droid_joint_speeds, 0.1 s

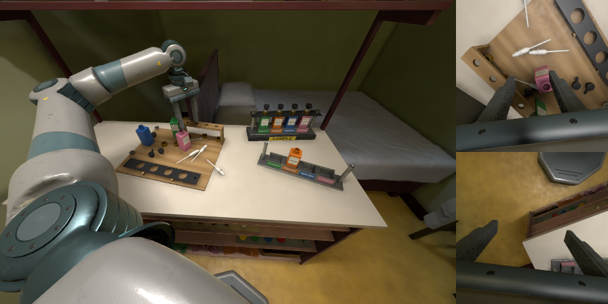R joints 117 58 -92 127 -65 98 -109, 438 -282 258, 0 0 -100, 0 100 0, 128. L joints 97 77 -83 105 -84 102 -72, 505 515 179, 0 -1 -100, -98 20 -1, 64. Torso joints 686. Base. Head 34 44. Camera 122 47 554, 59 40 -70, 56 -83 0

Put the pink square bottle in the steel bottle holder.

[0.00, 0.00, 0.00, 0.00, 0.00, 0.00, -0.01, 0.00, -0.18, 0.14, -0.04, -0.05, -0.09, -0.20, 0.06, 0.50, 0.000, 0.000, 0.000, 0.00, 0.00, 0.00]
